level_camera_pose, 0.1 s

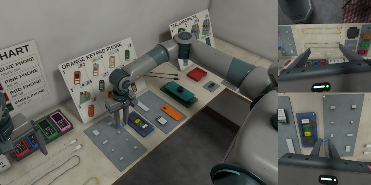R -48 787 651, 1 100 -1, -83 0 -55, 30. L -313 590 315, 0 100 0, -63 0 -78, 128. Base. Camera 1616, 3 67 74, 100 -4 0
R488697413501600499417500445030 L422647329500600500437500422128 B500500500

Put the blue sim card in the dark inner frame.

R488697413502600495403500475027
